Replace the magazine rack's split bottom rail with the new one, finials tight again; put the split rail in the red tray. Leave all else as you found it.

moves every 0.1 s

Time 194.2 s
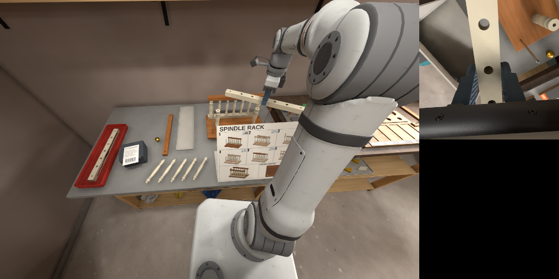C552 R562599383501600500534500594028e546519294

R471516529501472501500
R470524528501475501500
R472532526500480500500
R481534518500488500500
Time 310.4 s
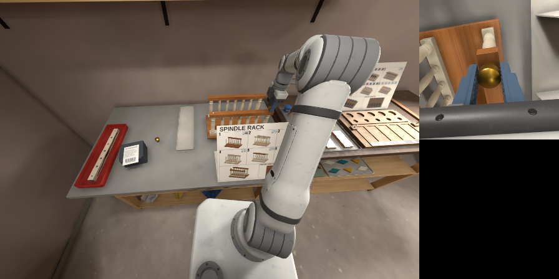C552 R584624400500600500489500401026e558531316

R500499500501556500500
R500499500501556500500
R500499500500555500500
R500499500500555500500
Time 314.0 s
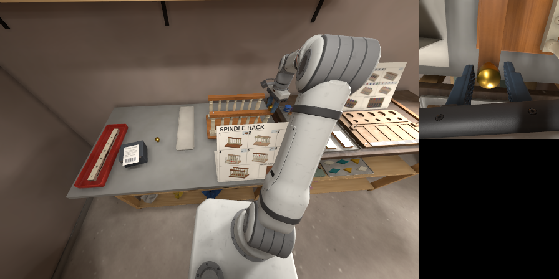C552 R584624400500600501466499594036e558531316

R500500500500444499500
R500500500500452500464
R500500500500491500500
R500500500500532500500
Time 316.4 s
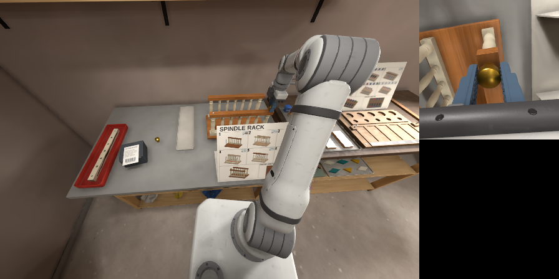C552 R584625400500600500489500401026e558532317

R500499500501555500500
R500499500500555500500
R500499500500556500500
R500499500500556500500
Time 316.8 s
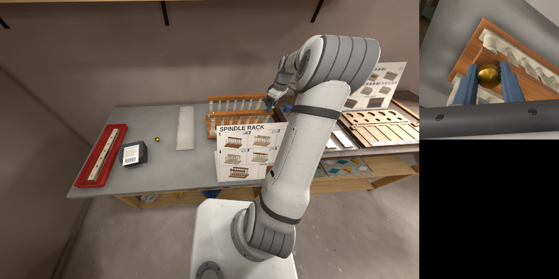C552 R584625400500600500419501442026e558531317

R500499500500555500500
R500499500500551500500
R500499500500532500500
R500499500500512500500
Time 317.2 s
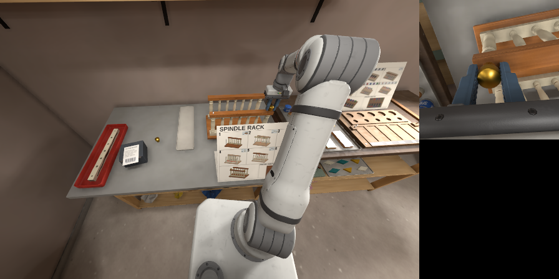C552 R584625400501600500400501506026e557531317

hold
hold
R500499500501476500510
R500499500501453500500
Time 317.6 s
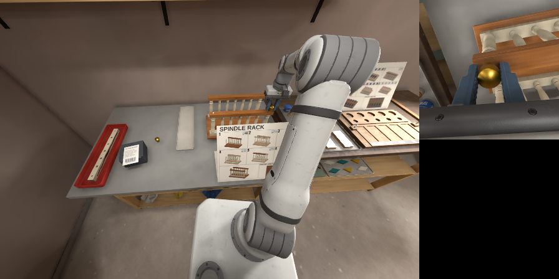C552 R584625400501600501400501495026e557531316

R500499500500445500500
R500499499500445500500
R500500499500445500500
R500500500500445500500
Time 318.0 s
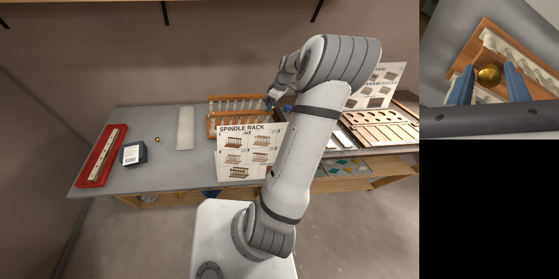C552 R584624400500600501436501423036e558531316

R500500500500444500500
R500500500500444500500
R500500499500445499500
R500500500500445499500
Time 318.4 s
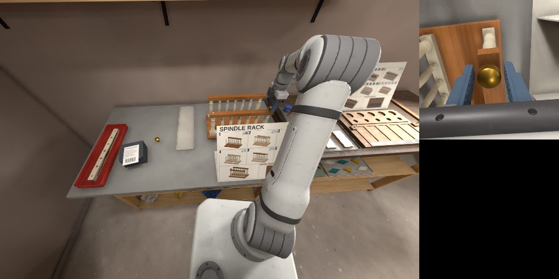C552 R584624400500600501515501401036e558531316

R499500500500444500500
R500500500500444500500
R500500500500445500500
R500499500500445500500
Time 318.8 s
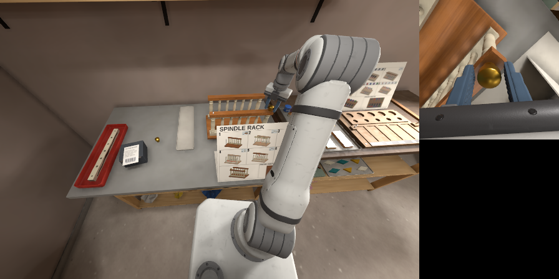C552 R584625400500600501583500445036e558531317

R500500500500445500500
R500500499500445500500
R500500499500444500500
R500499500500444500500
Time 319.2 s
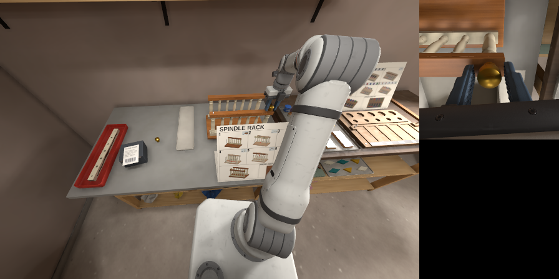C552 R584625400500600500597500525036e558531317

R500499500500445499500
R500500500501445499500
R500500500501444500500
R500500500500444500500
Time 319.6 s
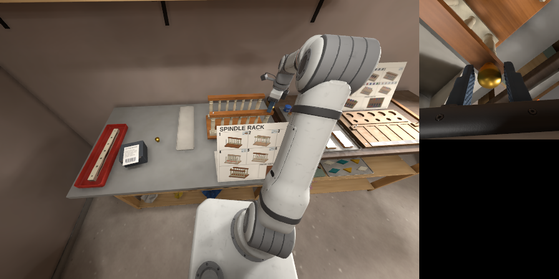C552 R584624400500600501546499589036e558531316

R500500500500445500500
R500500500500445500500
R500499499500445499500
R500500500500444499500
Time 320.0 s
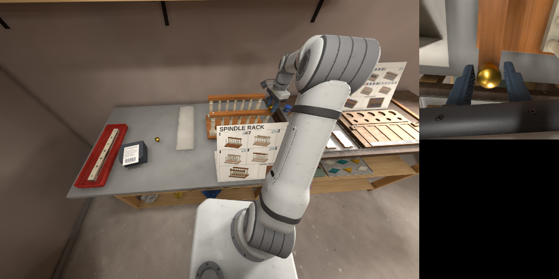C552 R584624400500600501466500594036e557531316

R500500500500444500500
R500500500500452500464
R500499500500491500500
R500499500500533500500
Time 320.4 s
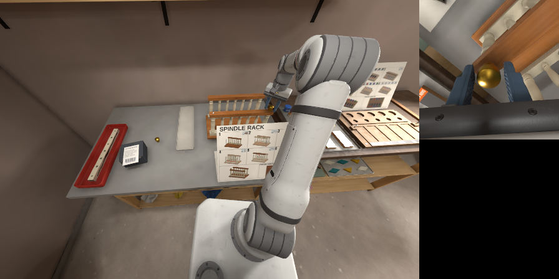C552 R584624400501600500422500562034e557531317

R500500500500552500500
R500500500500556500500
R500500500500556500500
R500500500500555500500
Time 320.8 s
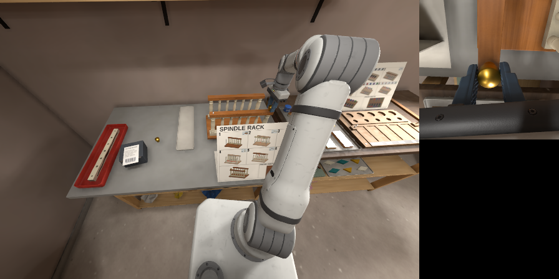C552 R584624400501600500491500600027e557531317

R500500500500555500500
R500500500500556500500
R500500500500556500500
R500500500500555500500
